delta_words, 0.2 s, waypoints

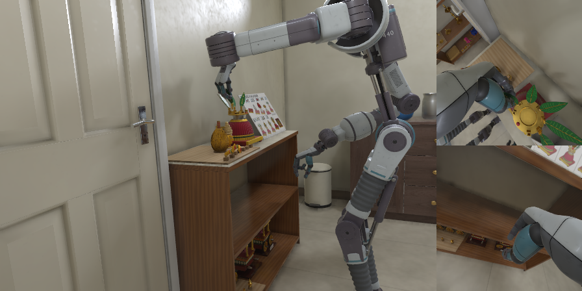R 442 497 1826, -17 98 -9, -79 -8 61, 15, tips 21 33 153, 23 82 155, 9 54 93. L 52 25 1754, 26 86 44, 57 -50 65, 0, tips 21 -47 153, 34 -66 154, 9 -64 155. Base. Camera 1119, -1 16 99, 100 6 0

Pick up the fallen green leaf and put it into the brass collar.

R right 1 tipaway 0 open 1t500501499i500500499m500500500 L left 1 down 2 away 6 tipaway 0t499495498i499502499m500503498 B500500500
